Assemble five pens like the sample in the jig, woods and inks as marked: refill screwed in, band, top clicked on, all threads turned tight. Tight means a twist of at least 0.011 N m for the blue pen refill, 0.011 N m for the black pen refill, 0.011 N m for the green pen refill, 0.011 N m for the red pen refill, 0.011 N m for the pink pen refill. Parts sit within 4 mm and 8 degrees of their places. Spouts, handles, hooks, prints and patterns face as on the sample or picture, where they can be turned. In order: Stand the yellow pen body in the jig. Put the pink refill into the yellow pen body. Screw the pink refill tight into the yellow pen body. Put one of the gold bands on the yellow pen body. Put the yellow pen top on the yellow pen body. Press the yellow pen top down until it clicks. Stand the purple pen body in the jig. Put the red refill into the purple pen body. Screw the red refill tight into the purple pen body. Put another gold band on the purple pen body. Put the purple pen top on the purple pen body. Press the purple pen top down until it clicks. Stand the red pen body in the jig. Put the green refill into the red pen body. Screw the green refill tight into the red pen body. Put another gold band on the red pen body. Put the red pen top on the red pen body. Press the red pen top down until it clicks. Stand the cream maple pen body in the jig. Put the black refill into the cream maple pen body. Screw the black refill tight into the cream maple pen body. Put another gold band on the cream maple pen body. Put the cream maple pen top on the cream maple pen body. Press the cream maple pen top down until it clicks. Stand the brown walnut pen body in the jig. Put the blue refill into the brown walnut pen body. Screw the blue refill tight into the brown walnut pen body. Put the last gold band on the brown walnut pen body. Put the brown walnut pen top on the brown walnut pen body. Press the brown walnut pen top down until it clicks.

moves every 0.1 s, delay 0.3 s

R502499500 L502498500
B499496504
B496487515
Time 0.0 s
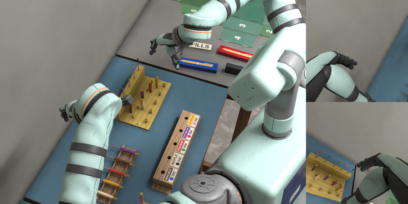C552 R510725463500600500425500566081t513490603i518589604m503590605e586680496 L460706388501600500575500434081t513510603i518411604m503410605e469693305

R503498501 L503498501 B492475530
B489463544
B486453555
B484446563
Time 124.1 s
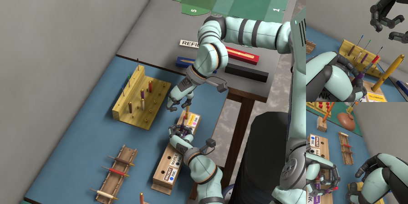C552 R521751437499600499409499458006t515526591i515553592m505536562e556738513 L525774437519522596598499481000t515470590i516453592m505463554e553769318

hold
hold
Rt500498503i499503504m500500503
Rt500488511i499515512m499505519
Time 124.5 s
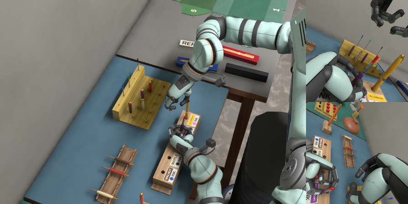C552 R520749437500600500412500452006t515526591i515553592m505536562e555737513 L525774437519522596598499481000t515470590i516453592m505463554e553769318

Rt500476514i500527513m498524537
Rt499469509i502530507m499544538
Rt499474502i502521500m499544523
Rt498485498i503510498m500532507
Rm500517500
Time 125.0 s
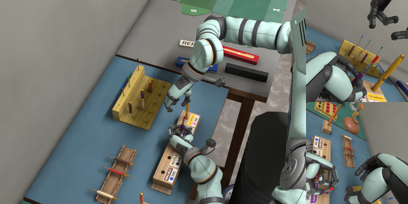C552 R520749437500600500412500452026t515515601i514568604m504540582e555737513 L525774437519522596598499481000t515470590i516453592m505463554e553769318

hold
hold
hold
hold
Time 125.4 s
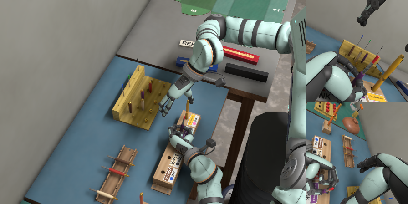C552 R520749437500600500412500453081t513490603i517588605m504586606e555737513 L525774437519522596598499481000t515470590i516453592m505463554e553769318

R495499503500498500500t500507502i500498501m500498500
R487499506500497500500t500513502i500492501m500492500
R480499509500496500500t500516501i500488500m500488500e502512497
R475499513500494501500t500512500i500489500m500488500
R476501520500492501500t500510499i500491499m500488500
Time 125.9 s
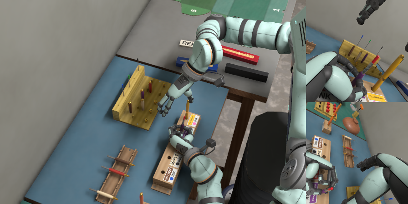C552 R519749437500600500413500451081t512491603i517587605m503589605e556738513 L525774437519522596598499481000t515470590i516453592m505463554e553769318

R480504527500491501500t500511500i500489500m500488500
R492506533500491500500t500515500i500489500m500488500
R503508537500492500500i500488500m500488500e518516520
R508510538500492501500t500510500i500488500m500488500e521517521
